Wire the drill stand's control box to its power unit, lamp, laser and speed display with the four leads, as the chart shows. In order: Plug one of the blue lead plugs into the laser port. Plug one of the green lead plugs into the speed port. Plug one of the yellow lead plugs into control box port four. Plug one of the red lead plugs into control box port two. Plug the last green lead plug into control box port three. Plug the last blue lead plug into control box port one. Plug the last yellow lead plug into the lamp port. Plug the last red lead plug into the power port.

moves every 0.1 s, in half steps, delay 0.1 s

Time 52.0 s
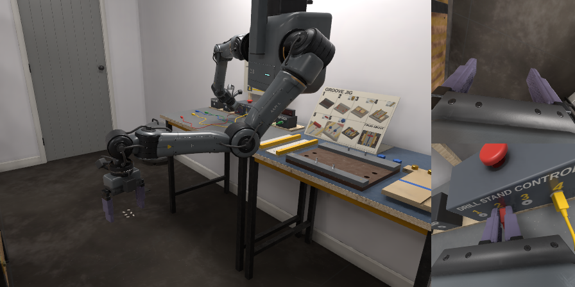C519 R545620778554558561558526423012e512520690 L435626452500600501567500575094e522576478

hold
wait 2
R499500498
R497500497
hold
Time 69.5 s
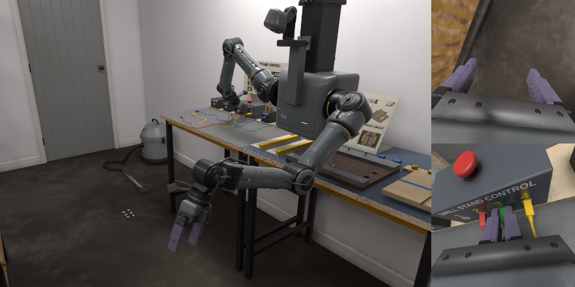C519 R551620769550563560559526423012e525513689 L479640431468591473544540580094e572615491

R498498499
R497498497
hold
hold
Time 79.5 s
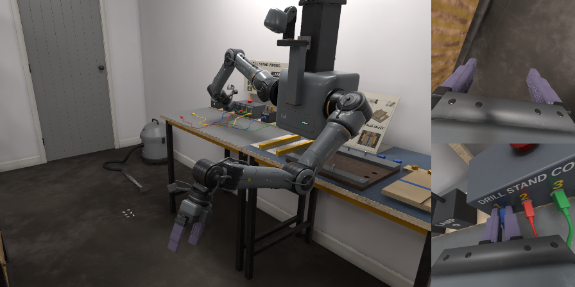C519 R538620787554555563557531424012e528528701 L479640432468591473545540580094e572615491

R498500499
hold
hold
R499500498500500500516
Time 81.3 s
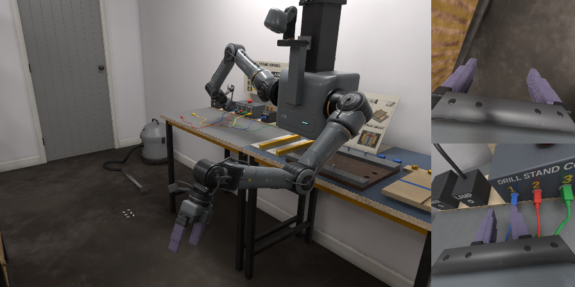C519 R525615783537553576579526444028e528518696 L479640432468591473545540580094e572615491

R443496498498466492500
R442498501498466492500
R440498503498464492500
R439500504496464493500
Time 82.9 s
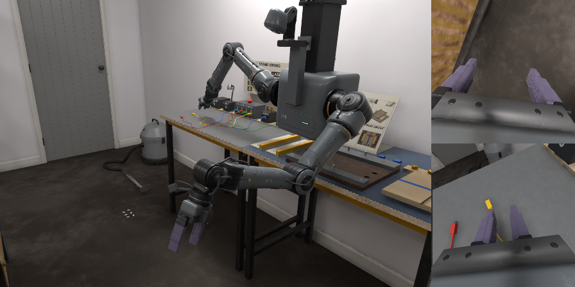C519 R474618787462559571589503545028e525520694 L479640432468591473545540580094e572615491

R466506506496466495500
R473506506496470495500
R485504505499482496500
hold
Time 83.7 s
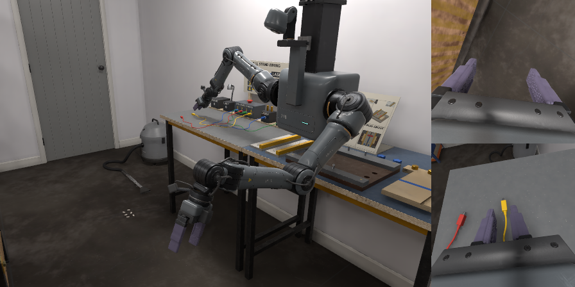C519 R465621790449562559576500565028e524528699 L479640432468591473545540580094e572615491

R476540530
R482536522
R489528514
R495514506
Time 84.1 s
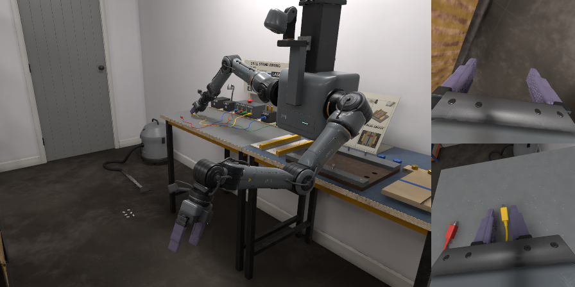C519 R460629796449562559576500565028e524538703 L479640432468591473545540580094e572615491

hold
hold
hold
R500500500500502500472
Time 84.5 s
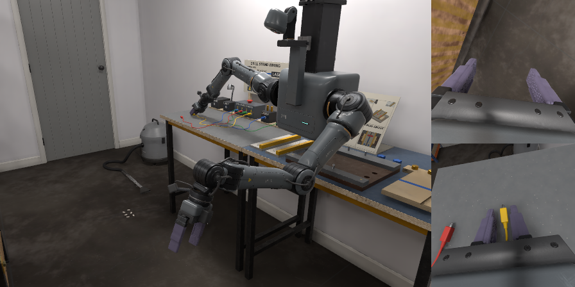C519 R460630797449562560576500565028e524539704 L479640432468591473545540580094e572615491

hold
R500500500
hold
hold
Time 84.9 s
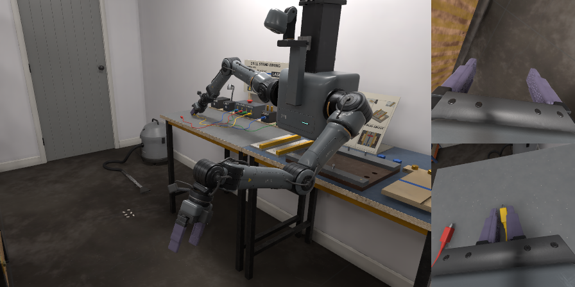C519 R460630797450562560577500564013e524539703 L479640432468591473545540580094e572615491

hold
R502494499499504502500
R504486501500514506500
R509478503502524512500
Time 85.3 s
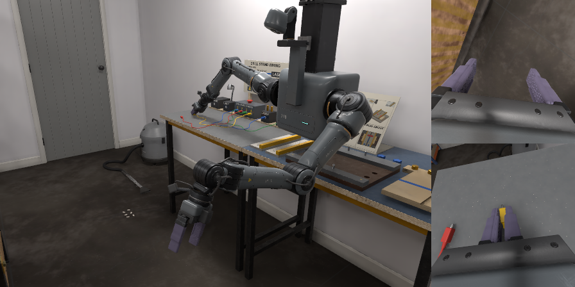C519 R460629797451561562580502561012e524537703 L479640432468591473545540580094e572615491

R516480504502530514500
R522482504503532516500
R526482505503534516500
R531486505503534516500
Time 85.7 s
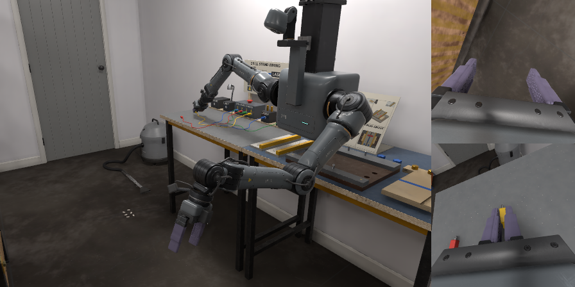C519 R465624798460555574591512540012e525533702 L479640432468591473545540580094e572615491

R536488508502534514500e499494498
R538488508500534515500
R542488508501536516500
R544490508503536516500
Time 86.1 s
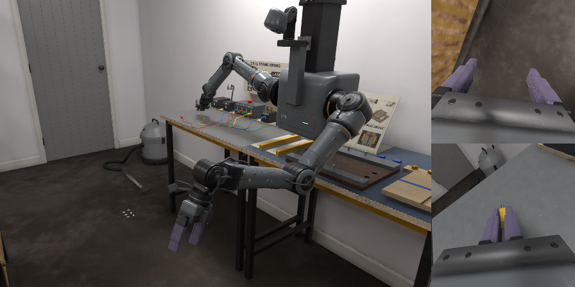C519 R473622799475550583596523515012e526532702 L479640432468591473545540580094e572615491

R547494509502534514500
R548494508502534514500
R551494510503534516500
R551496510503534516500
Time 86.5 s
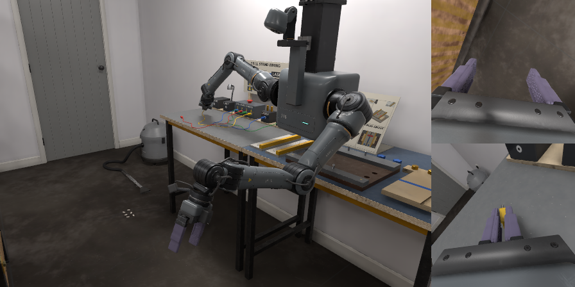C519 R484620801491547588593534491012e528533704 L479640432468591473545540580094e572615491

R551498510502534514500
R551498510502534514500
R550498512503534516500
R548498513501534516500
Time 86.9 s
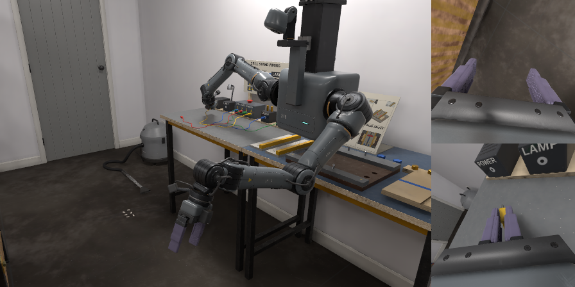C519 R495620804509545589583546468012e529536706 L479640432468591473545540580094e572615491

R549500510501534516500
R545500510503534516500
R543502510502536514500
R539504511500534515500
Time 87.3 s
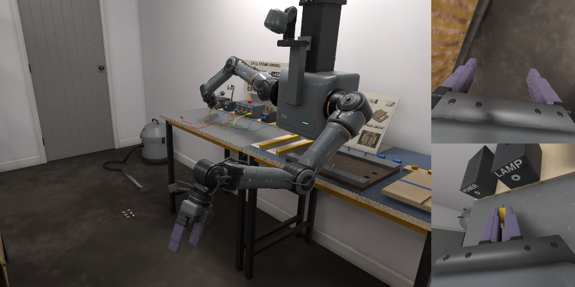C519 R506620806526547584566555449012e529541707 L479640432468591473545540580094e572615491

R537502512503534516500
R533502513502528514500
R529504512500518508500
R522504510501508504500
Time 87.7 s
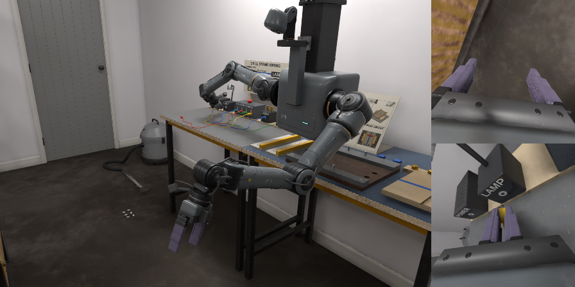C519 R513620809538549578548561437012e528547709 L479640432468591473545540580094e572615491

hold
hold
R498498501
hold
hold
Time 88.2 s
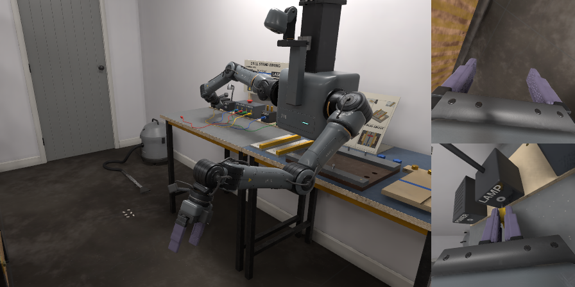C519 R514621809539549578547562437012e528547709 L479640432468591473545540580094e572615491

R507500504499502498500
R514498511
R516498512
R516498510
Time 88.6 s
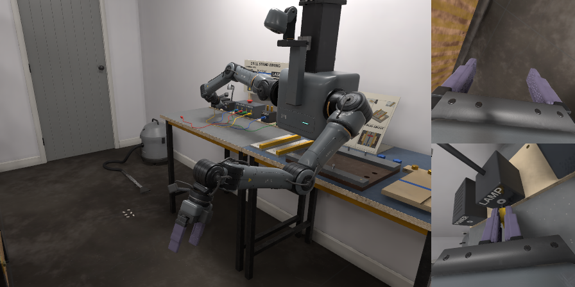C519 R516621811540549577547561437012e529548709 L479640432468591473545540580094e572615491

R513498509
R515496508
R520496511
R522496512
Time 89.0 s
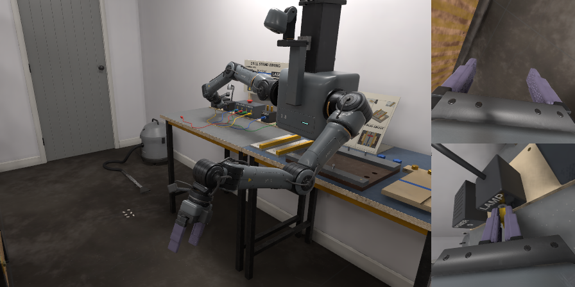C519 R518621812538550577547561437012e529546709 L479640431468591473544540580094e572615491

R520496511
hold
R505498503
R498500499
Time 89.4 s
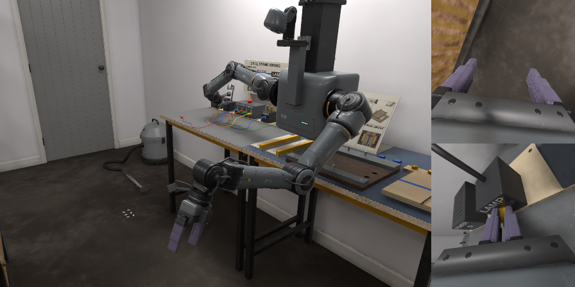C519 R519621813538550577547561437012e529546709 L479640431468591473544540580094e572615491

R497500497
hold
hold
hold
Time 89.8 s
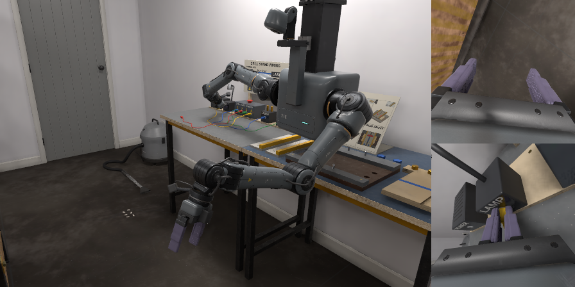C519 R518621813540549578547561437012e529547709 L479640432468591473545540580094e572615491

R499500498500500500516
hold
hold
hold
hold
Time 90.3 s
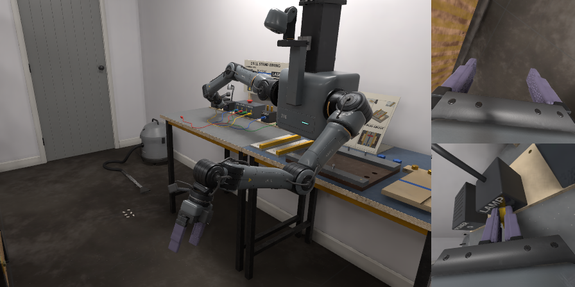C519 R518621813540549578547561437020e529547709 L479640432468591473545540580094e572615491

hold
R499498498
R490490488499498498500
R478482475497494497500
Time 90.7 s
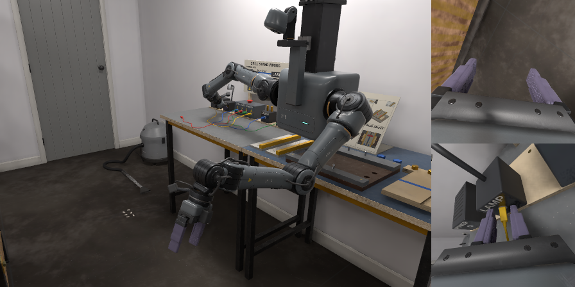C519 R517620811539549578548561437028e529546709 L479640432468591473545540580094e572615491

R468482470492486494500
R461484466489476491500
R454486464488470487500
R449486463486468488500
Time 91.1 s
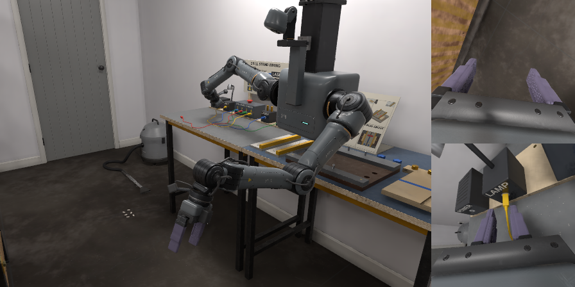C519 R509616804530552580562553442028e531536707 L479640432468591473545540580094e572615491

R442488461486468488500
R438490460486468488500
R434494459485468486500
R431494458485468486500
